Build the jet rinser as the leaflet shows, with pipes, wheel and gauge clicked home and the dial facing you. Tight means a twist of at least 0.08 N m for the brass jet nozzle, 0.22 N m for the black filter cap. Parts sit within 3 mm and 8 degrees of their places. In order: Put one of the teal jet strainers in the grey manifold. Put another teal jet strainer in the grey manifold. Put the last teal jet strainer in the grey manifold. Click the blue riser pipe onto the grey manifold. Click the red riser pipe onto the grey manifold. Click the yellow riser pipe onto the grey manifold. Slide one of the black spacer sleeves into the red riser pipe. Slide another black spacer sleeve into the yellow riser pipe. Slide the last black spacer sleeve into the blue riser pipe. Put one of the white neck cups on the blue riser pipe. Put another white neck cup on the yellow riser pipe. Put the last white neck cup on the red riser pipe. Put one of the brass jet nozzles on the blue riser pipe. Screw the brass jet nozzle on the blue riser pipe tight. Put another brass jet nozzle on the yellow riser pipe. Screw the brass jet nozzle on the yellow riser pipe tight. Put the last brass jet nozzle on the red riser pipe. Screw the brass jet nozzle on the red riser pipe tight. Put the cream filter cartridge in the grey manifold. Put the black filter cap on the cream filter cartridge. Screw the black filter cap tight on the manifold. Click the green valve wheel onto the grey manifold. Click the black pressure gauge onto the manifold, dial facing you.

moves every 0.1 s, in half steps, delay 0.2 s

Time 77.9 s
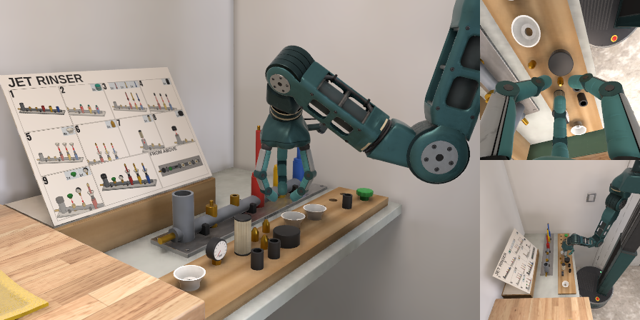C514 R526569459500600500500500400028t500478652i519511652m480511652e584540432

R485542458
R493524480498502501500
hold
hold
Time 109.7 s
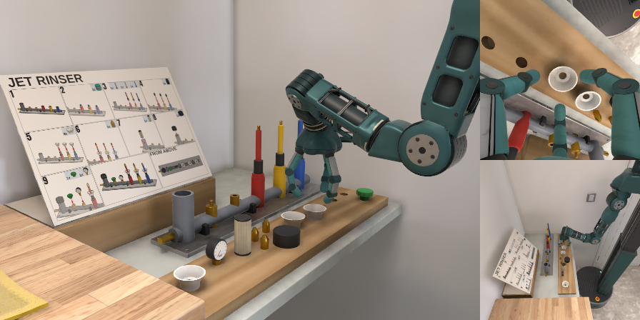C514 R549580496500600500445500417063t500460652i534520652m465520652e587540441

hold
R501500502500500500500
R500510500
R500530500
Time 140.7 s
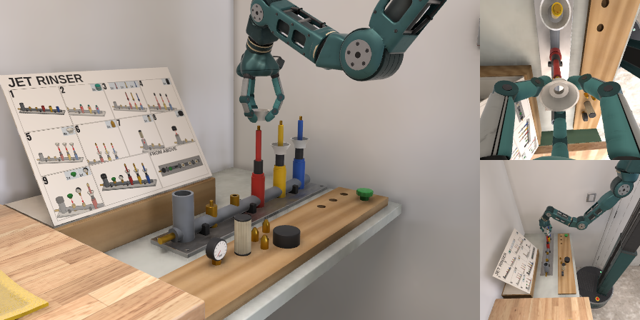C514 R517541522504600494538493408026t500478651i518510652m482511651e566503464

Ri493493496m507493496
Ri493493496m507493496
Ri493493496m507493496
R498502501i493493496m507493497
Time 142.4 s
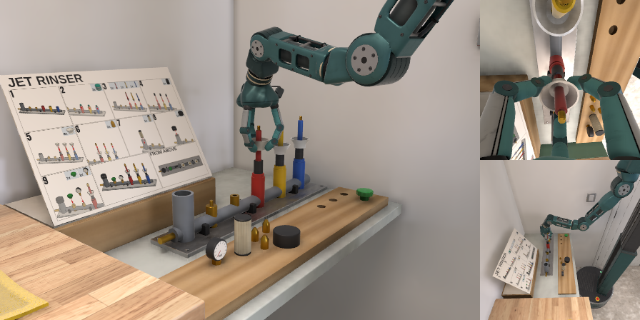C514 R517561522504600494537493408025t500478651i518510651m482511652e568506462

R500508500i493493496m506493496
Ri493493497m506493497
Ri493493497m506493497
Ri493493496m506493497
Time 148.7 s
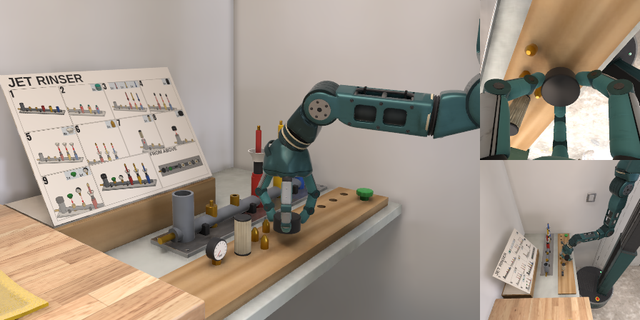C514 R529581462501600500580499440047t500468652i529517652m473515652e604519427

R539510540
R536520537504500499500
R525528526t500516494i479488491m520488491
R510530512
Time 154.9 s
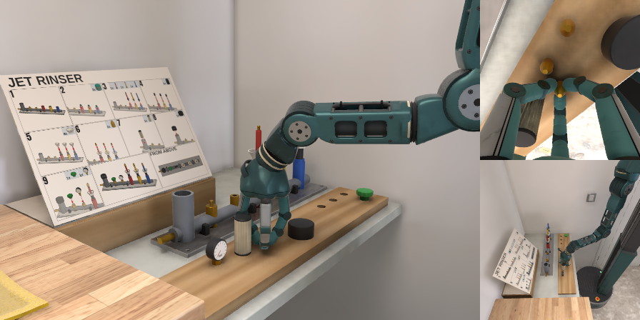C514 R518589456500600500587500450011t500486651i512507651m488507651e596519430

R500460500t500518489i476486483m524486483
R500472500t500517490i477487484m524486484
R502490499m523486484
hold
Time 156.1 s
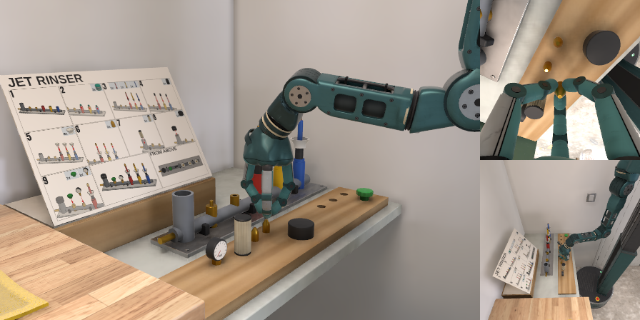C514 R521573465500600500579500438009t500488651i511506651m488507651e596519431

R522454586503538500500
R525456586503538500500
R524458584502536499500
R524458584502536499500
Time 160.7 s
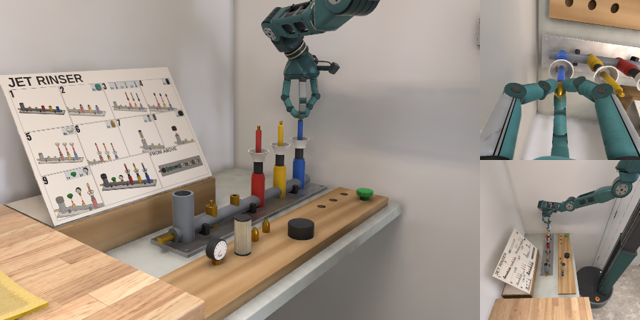C514 R547544559504600502411504455009t500488651i511506651m488507651e561472495

Rt499514493i480491488m520488487
Rt500506497i491496495m509495495
Rt500499500i501500500m500500501
R500502500500498500500m499500500
R500502500t500499500i501501500m499501500
R503502500495514512500t500498499i501501499m498501499
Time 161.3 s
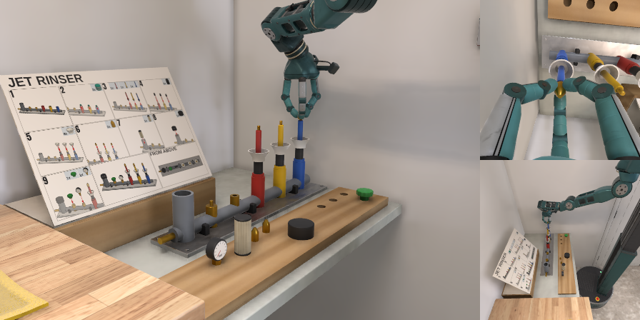C514 R547544559504600502411504455012t500486651i512507651m487508652e561472495

R504500502490536529500t500495500i504502500m496502500
R507498502489548540500t500494500i505503500m495503500
R508496501488550542500t500495501i505503501m496502501
R507498499490534529500t500497501
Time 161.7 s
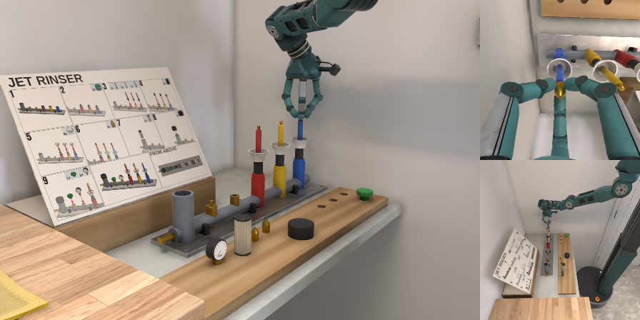C514 R546544559495600499407495465016t500484651i514508651m485509651e564471497

R503496500496516514500i502501501
Rt500499501
hold
hold
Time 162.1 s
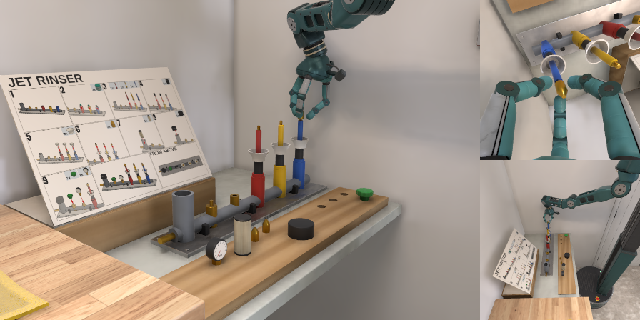C514 R547543559474596497404473489027t500478652i519511652m481511652e571473499

hold
hold
hold
Rt500505500i497498500m503498500
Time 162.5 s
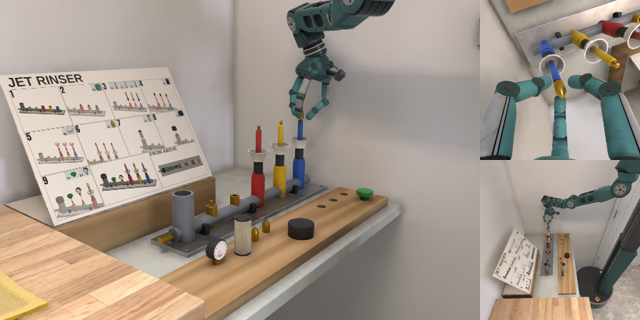C514 R547543559474596497404474489027t500478653i519511652m481511652e571473499

Ri496498500m504498500
R498500501500502500500t500506500i496498500
R500500500t500505500i496498500m504498500
R500500500500502500500t500501500i498499500m502499500
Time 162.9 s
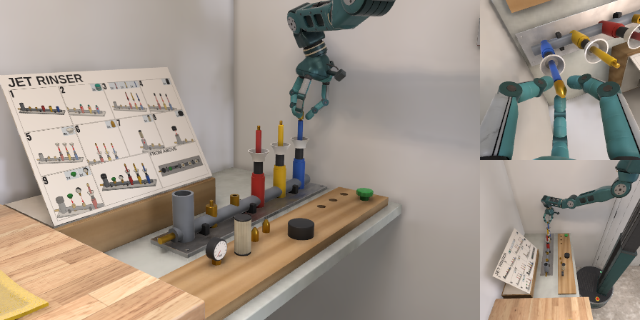C514 R547543559474596497404474489020t500482653i517510652m484509652e571473499

R502502499500502500500t500509496i489494495m511494495
Rt500517490i478488486m521488486
R499500498500510500500t500520489i475486483m524486483
R499500498500544500500
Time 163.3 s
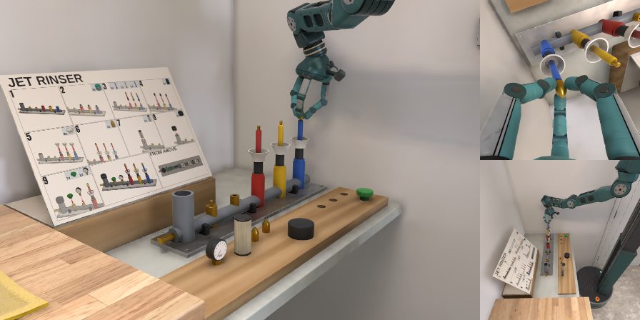C514 R547544559474596497404473491012t500487652i513508652m487507652e571473499

R499498496500582500500t500519489i474485481m525486482
R498498494500606500500
R498498494500614500500
R496498495498616501500
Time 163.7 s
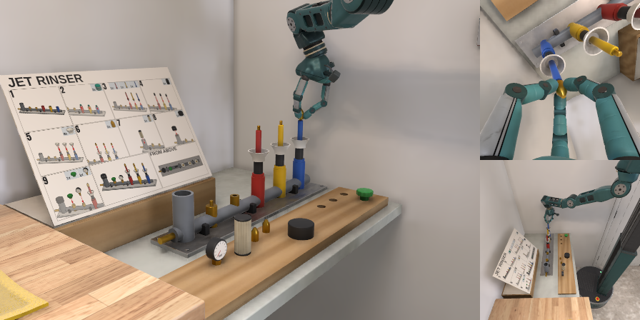C514 R547544559475596508407474527010t500488651i512507651m488507651e570472500

R496498498498614501500
R496498498500616500500
R496498498500616500500
R496498501500616500500
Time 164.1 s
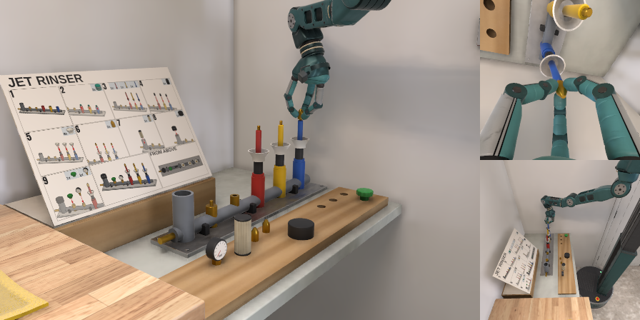C514 R547544559486597522448474581010t500488651i512507651m488507651e571470501

R496498501501616502500
R497498503501616502500
R497498503501616502500
R497498505500616500500
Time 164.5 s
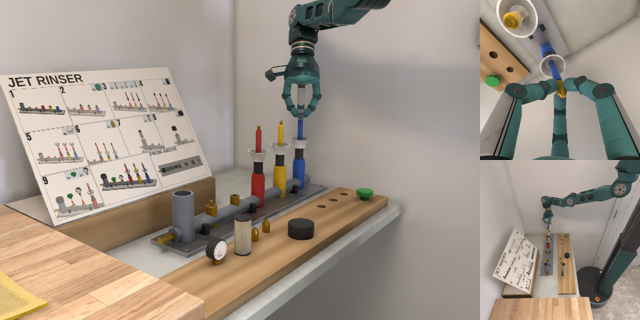C514 R546544558509596525532474591010t500488651i512507651m488507651e572472500

R498498504500616500500
R500498506500614500500
R500498506501608502500
R500498503501570502500t500518490i475486482m524487483
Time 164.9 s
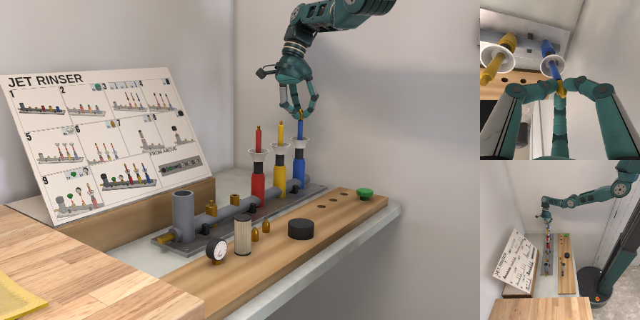C514 R546544559524597510588474539009t500488651i512507651m488507651e572474499

R501498502503530500500
hold
hold
Rt500513493i480489487m519490488
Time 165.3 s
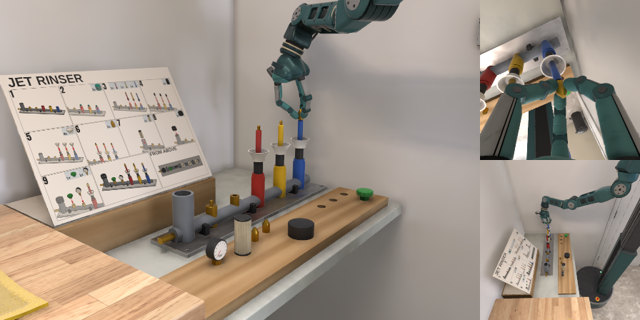C514 R546544559526597500597474499010t500488651i512507651m488507651e573476498

R502498499499498498500t500505498i493496497m507496497
R502498499499496498500t500499500i501500500m499500500
R502498499500490500500t500499500
R502500499500454500500t500498499i501501499m499501499
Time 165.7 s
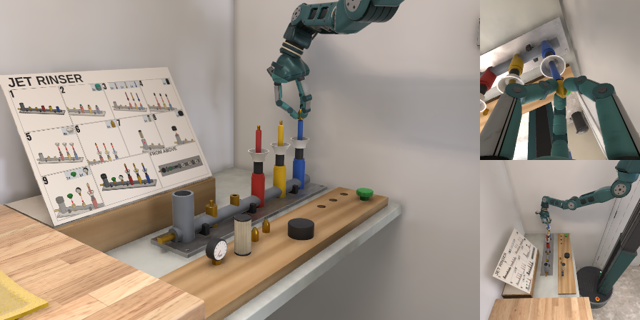C514 R546544559526597500597474500011t500487652i513508652m488507651e572476498

R503500497500416500500t500498499i501501499m499501499
R503500495500392500500t500495500i504502500m496502500
R503500495500386500500t500493501m494503501
R503500495499384498500t500493501i504502501m496502501
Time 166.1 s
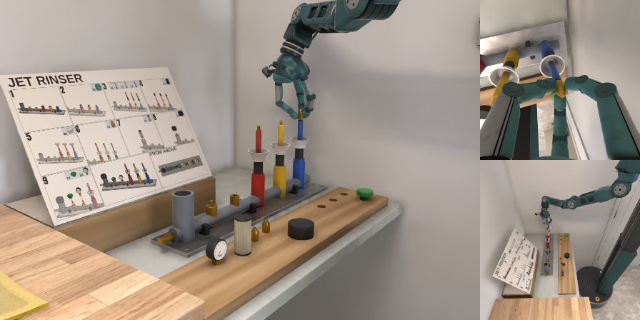C514 R546544559524597511589474537016t500484651i515509652m485508651e572475499

R503500497499384498500t500497501
R503500497500384500500
R504500499500384500500
R504500499500384500500
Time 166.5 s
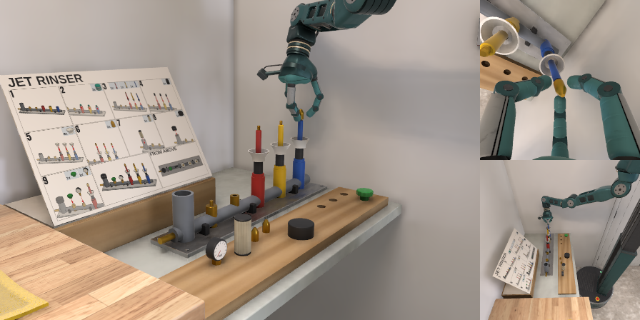C514 R546544559509596525534473590027t500477652i519511652m481511652e572471500

R503498500499384498500
R503500500499386498500
R501498502500384500500
R501500502500384500500
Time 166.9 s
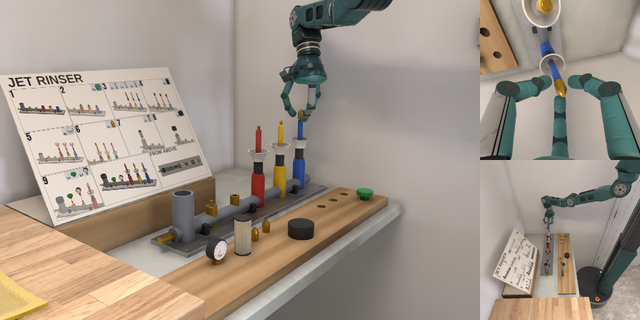C514 R547544559491596525467473591027t500478653i519511652m481511652e571470501

R501500502500384500500
R500500503500384500500
R500500503500390500500
R500500503500430497500
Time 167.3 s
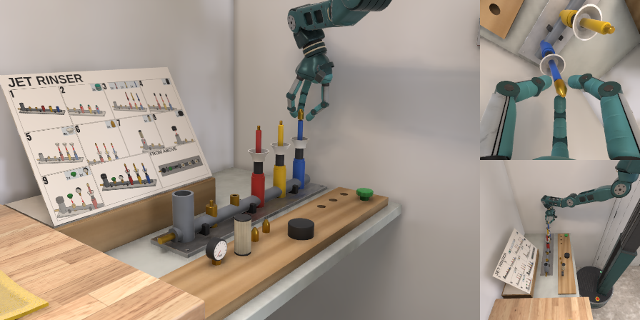C514 R547544559474596508408473529027t500478653i519511652m481511652e571472500

R500502500500472497500
hold
hold
Rt500503500i498499500m501499501
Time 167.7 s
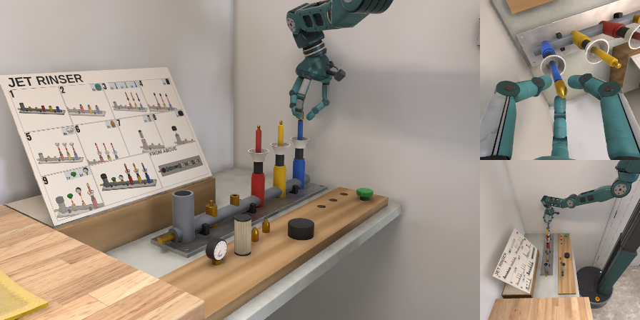C514 R547544559475597496404474489027t500478653i519511652m481511652e570472499

R500498500501502502500t500505500i496497500m503498501
Rt500505500m504498500
R500500500500502500500t500505500i495497500m505497500
Rt500501499i499499499m502499499
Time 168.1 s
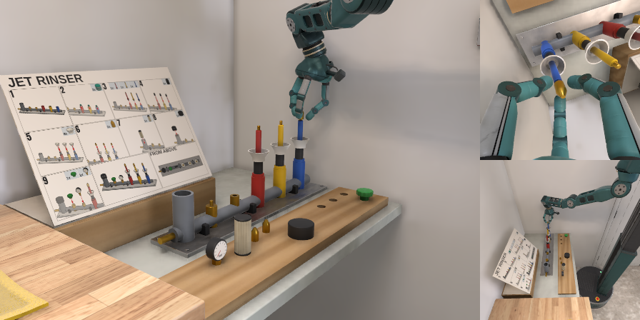C514 R547544559474597497404474489024t500480653i518510653m482510653e570473499

R498500501500502500500t500510495i488493493m513493493
R500500500t500519489i476486483m525486483
R500498500500510500500t500527483i466481472m534480472
R500498497500544500500t500530479i462478464m538478464
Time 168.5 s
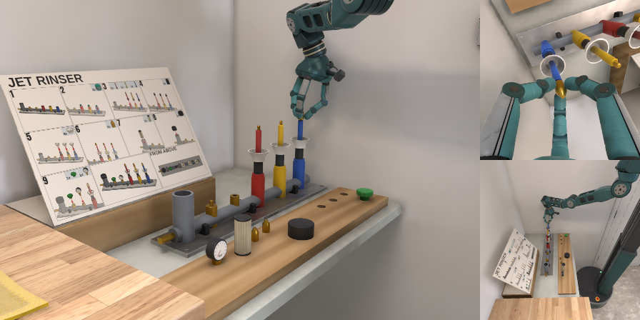C514 R547544559474597497404474491012t500487651i513507651m487507651e570473499

R499498496500582500500
R499496496500606503500t500528480i463479465m536479466
R498496494500614503500t500527481i463479466m535480467
R496496495500616500500t500527482
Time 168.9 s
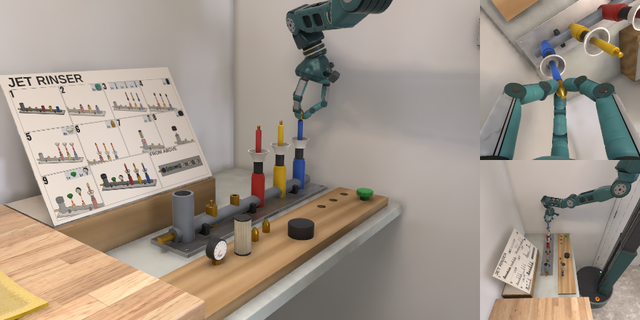C514 R547544559475597507407474527008t500489650i512507651m489506651e570471500

R495496497500616500500
R496496498500616500500
R496496498501616502500
R496496501501616502500
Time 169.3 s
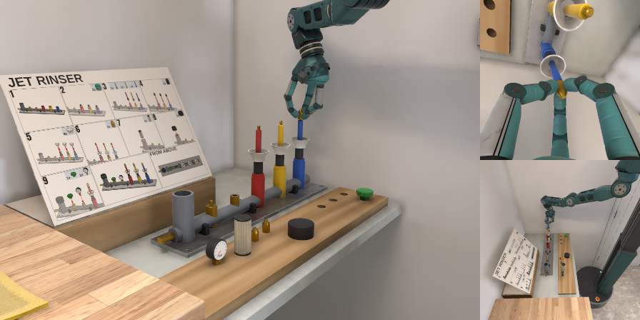C514 R547544559488597523456474586009t500489650i512507651m489507651e571470501

R496496501501616502500
R495496504500616500500
R495496504500616500500t500526482i463479466m536481468
R497496505501616502500
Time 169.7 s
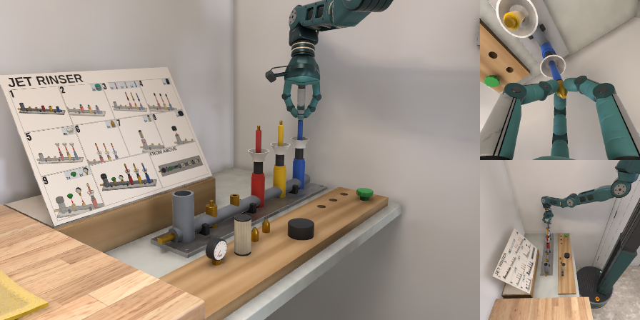C514 R546544558509596525532474591008t500489650i512507651m489506651e571471500

R500496506501616502500t500525483i463479467m535481468
R500496506501616502500i463479467m535481468
R500496506502608499500i463479467m535481468
R500496503502570499500i463479466m535481468
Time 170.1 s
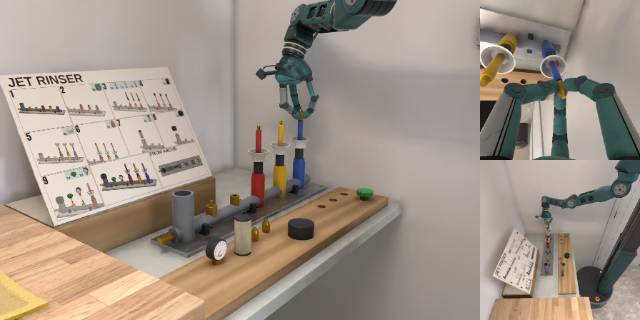C514 R546544559524597510588474539009t500489650i512507651m489506651e572474499

R501496502i463480466m535482468
R503496500501504502500i463480467m535482469
Ri463480467m535482469
Ri463480467m536482469
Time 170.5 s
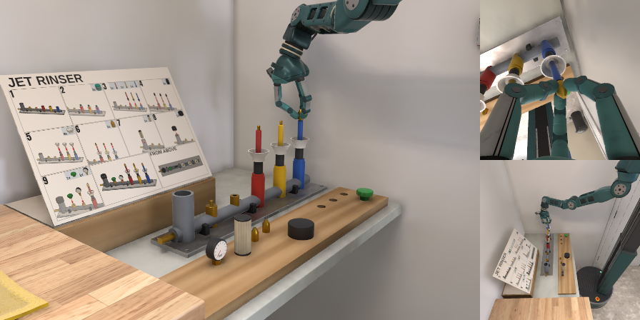C514 R546544559526597500597474500009t500489649i512507651m489507651e573476498

Rt500519488i470484477m529486478
Rt500507497i489494494m511495494
R503496500500498497500t500499500i500500501m499500500
Rt500499500i501501500
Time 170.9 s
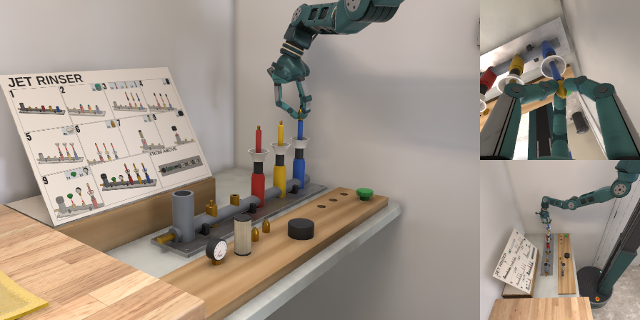C514 R546544559525597500597475500009t500489650i512507651m489507651e573476498

R502498499499490498500t500499499i501501499m499500499
R502500496500454500500t500499499i502501499m499500499
R503500495500414500500t500496500i504502500m496502500
R503502495500390500500t500493501i505503501m495503501
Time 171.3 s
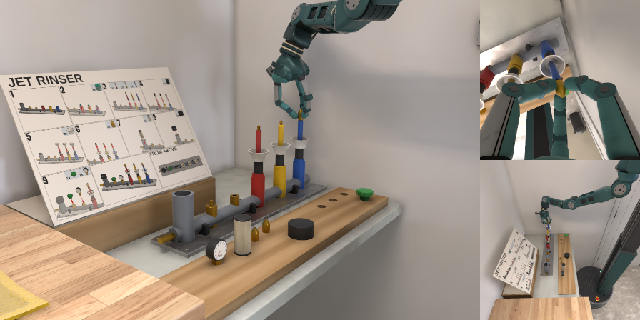C514 R546544559526597504596474511015t500485650i514508651m486508651e573476498

R503500495499386498500t500491502m495503501
R503500495499386498500t500495502
R503500495499384498500
R503500497500384500500
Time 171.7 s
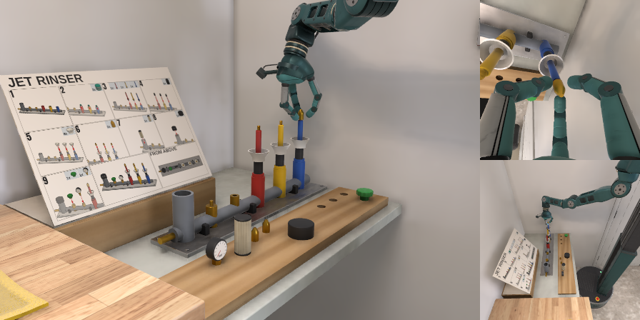C514 R546544559516596521560473576028t500477652i519511652m481511652e572473499

R503500497498384501500
R504500499498384501500
R504500502500384500500
R504500502502384499500
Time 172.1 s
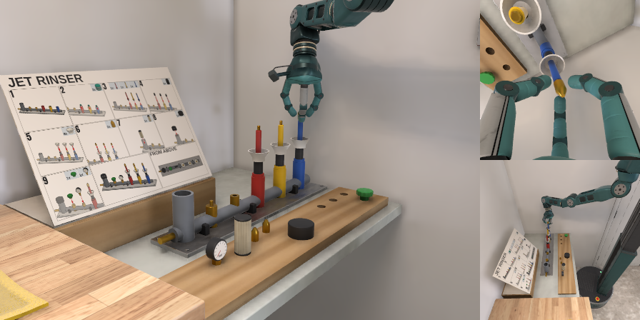C514 R547544559498596526496474596029t500477653i519511652m480511652e571471500

R501500502502384499500
R501500502499384498500
R500498503499384498500
R500498503500384500500
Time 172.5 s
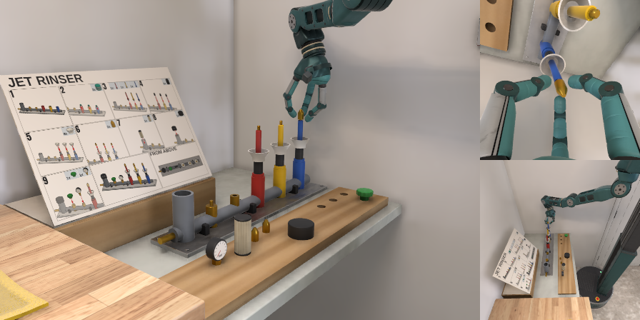C514 R547544559478596515421473555029t500477653i519511652m480511652e571470500

R500502503500390500500
R500500503502430499500
R500500500502472499500
hold
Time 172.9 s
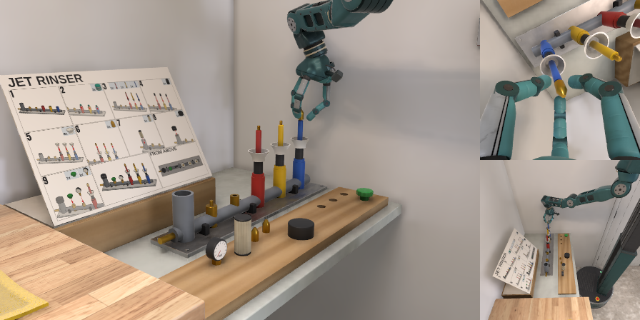C514 R547544559474597497404474491029t500477653i519511652m480511652e571472500

R499500498500500500500
hold
hold
Rt500503500i498499500m502499500
R500500500500502500500t500505500i496498500m504498500
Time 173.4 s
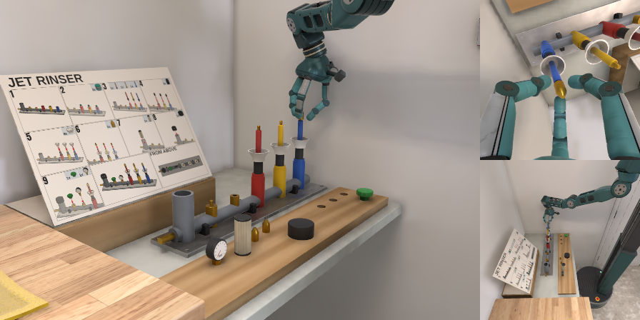C514 R547544559474597497404474489028t500478653i519511652m480511652e571473499

Rt500505500
R500500500500502500500t500505500i496498500m504498500
R500498500500502500500t500505500i496498500m504498500
Ri496498500m504498500
R500500500500502500500t500504498i496497498m505497498
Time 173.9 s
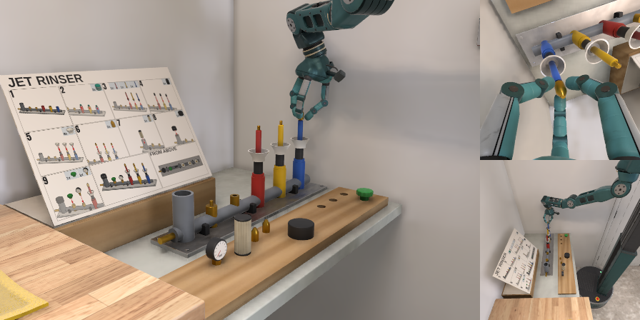C514 R547544559474597497404474490017t500484653i515508652m485509652e570473499

R500500500500510500500t500511494i486492492m515492492
R499500498500544500500t500518490i478487485m522487485
R499500496500582500500i478487485m522487485
R499500496500606500500t500518490i477486483m523487483
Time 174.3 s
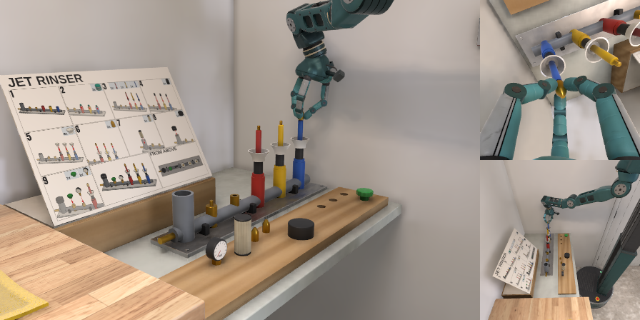C514 R547544559474597500403474502011t500488651i512507652m487507652e570472499

R499498496500614500500t500517490m523487484
R497498497500616500500i477487484
R496498498500616500500
R496498498501614502500
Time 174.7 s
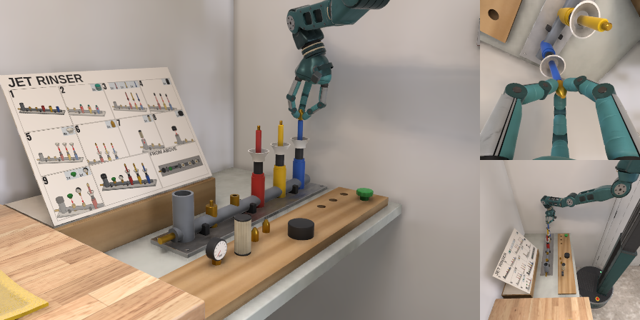C514 R547544559482597519432474569010t500488651i512507651m488507651e570469501

R496498498501616502500t500517490i476486483m523487483
R496498501501616502500
R497498503498616501500
R497498503500616500500
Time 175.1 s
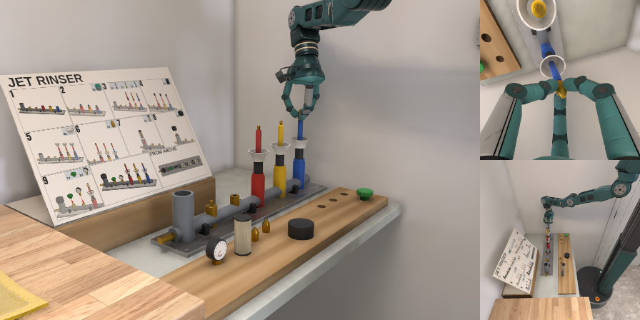C514 R546544558501596526503474596010t500488651i512507651m488507651e571471500

R497498503500616500500
R498498504501616502500
R500498506501616502500
R500498506500616500500
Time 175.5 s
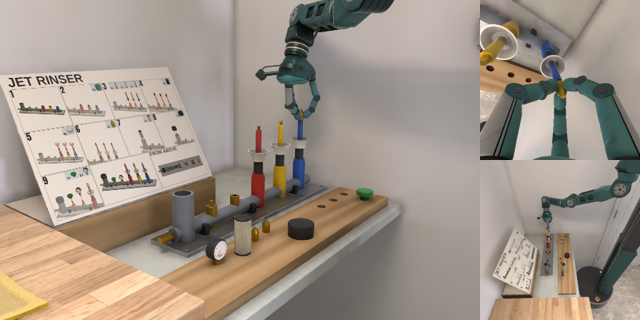C514 R546544559520597517572474564010t500488651i512507651m488507651e572473500

R501498504500608500500t500518490i475486482m524487483
R500498503500570500500
hold
R502498499502504499500
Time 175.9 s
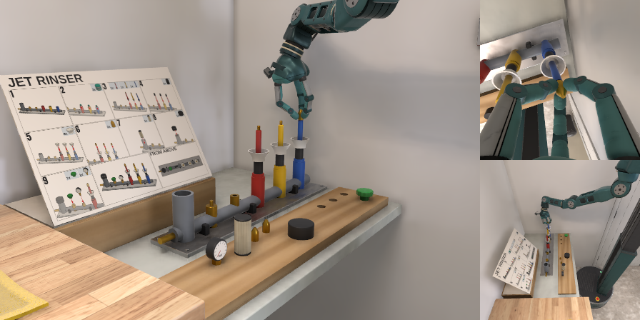C514 R546544559526597500597474502010t500488651i512507651m488507651e572475499

hold
hold
Rt500513493i481489487m518490488
Rt500504498i493496497m507496497
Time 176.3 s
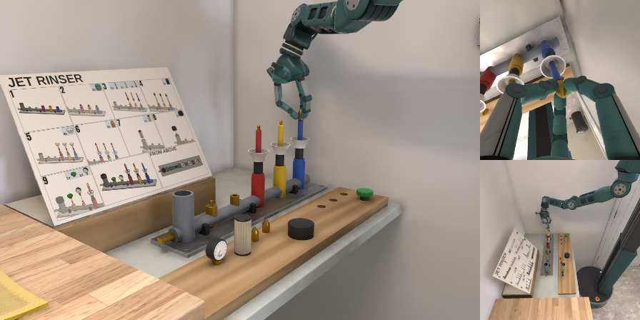C514 R546544559526597500597474500010t500488651i512507651m488507651e572476498

R502498499500498500500t500499500i501500500m499500500
R502498499500490500500t500499500
R503500497500454500500t500499499i501501499m499501499
R502500496500416500500t500498499i502501499m499501499
R503500495500392500500t500495500i504503500m496503500
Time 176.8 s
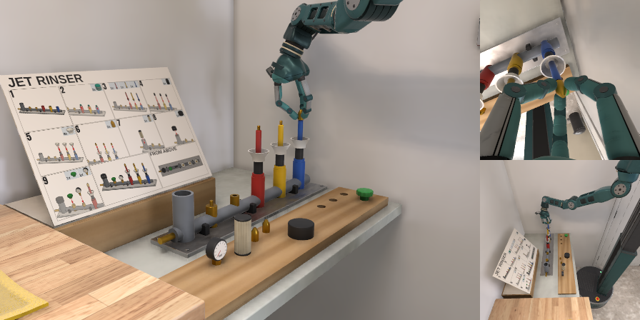C514 R546544559526597504596474512014t500485652i514508652m486508652e573476498

R503500495500386500500t500493501m495503501
R505500496500384500500t500493501m496502501
R503500497499384498500t500497501i502501501
R503500497499384498500
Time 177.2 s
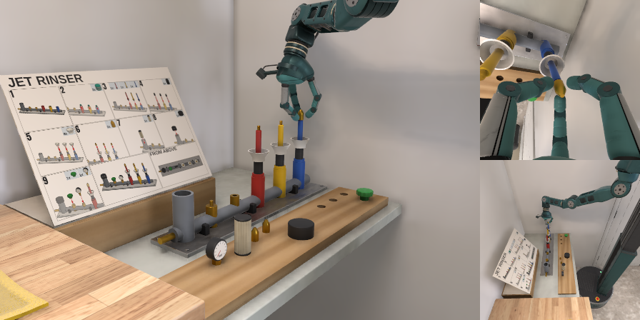C514 R546544559516596521560474576025t500479652i518510652m482511652e572473499

R502498499500384500500
R504500499500384500500
R503498500500384500500
R503498500500384500500
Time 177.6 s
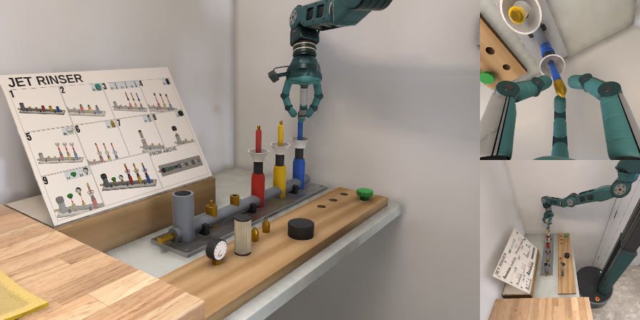C514 R547544559496596526486473595027t500478652i519511653m481511652e571470501

R501500502500384500500
R501502502499386498500
R500500503499384498500
R500500503500384500500
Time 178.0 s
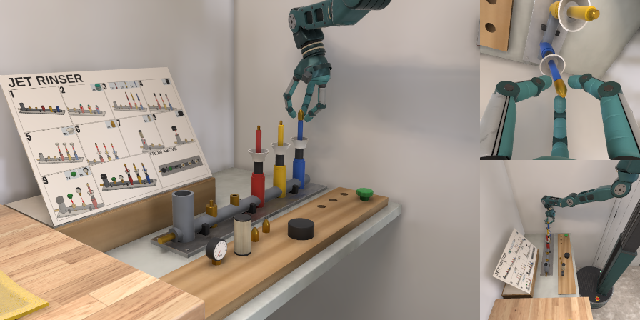C514 R547544559478596515421474555027t500478652i519511653m481511652e570470501

R500500503500390500500
R501500502502428499500
hold
hold
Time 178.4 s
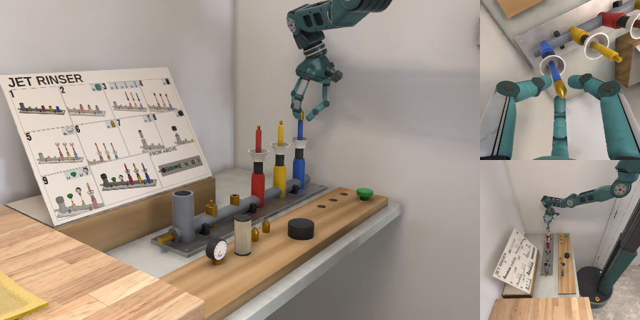C514 R547544559474597497404474491027t500478652i519511653m481511652e570472500

hold
Rt500503500i497498500m502499500
Rt500505500i495497500m503498500
R500500500500502500500t500505500
Rt500505500i495497500m504498500
